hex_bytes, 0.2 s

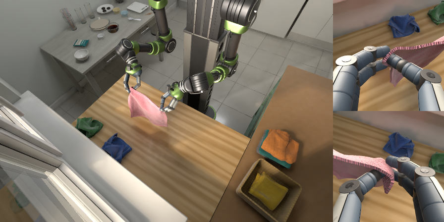R -251 746 607, -21 59 -78, -98 -13 17, 0, tips 0 -7 146, 12 4 147, -12 5 147. L -71 746 481, -66 60 -46, -49 12 86, 0, tips 0 5 142, 12 -6 144, -12 -7 144. Base. Camera 1833, -6 85 53, 100 7 0

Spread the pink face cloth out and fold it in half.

800800800800800800FFF800800800800800800800800800800800800800800800FFF800800800800800800800800800800800800
